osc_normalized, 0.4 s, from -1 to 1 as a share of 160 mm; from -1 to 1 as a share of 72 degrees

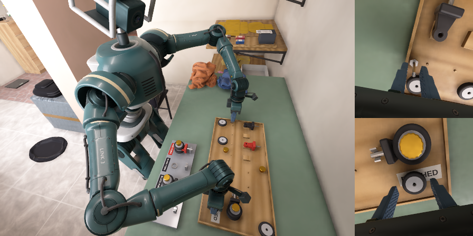R 435 -293 42, 0 0 -100, 3 -100 0, 61. L 467 175 48, -1 0 -100, 6 -100 0, 24. Base. Camera 423 -552 703, -27 68 -68, 95 30 -7

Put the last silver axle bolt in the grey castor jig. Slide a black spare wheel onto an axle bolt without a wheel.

[-0.005, 0.002, -0.091, 0.000, 0.000, 0.000, -0.12, 0.002, 0.004, -0.011, 0.001, 0.002, 0.000, 1.00, 0.000, 0.000, 0.000]
